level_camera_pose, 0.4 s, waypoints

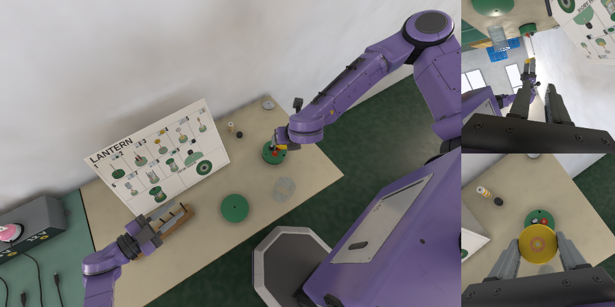R 165 621 383, -3 92 40, 100 0 9, 61. L -175 591 140, 71 15 68, -58 -42 70, 27. Base. Camera 814, -3 88 47, 100 3 0
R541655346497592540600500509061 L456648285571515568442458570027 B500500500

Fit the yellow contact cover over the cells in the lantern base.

R540658356497592540600500509054 L456648285571515569442458570027
